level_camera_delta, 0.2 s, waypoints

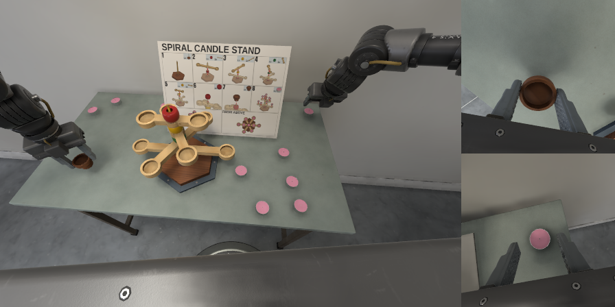R 325 459 553, 4 87 50, 100 0 -8, 55. L -454 459 293, 0 100 1, 86 0 51, 49. Base. Head -4 55. Camera 1268, 0 82 57, 100 0 0

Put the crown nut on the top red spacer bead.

R500500500 L520454508499473500490 B500500500 E501500
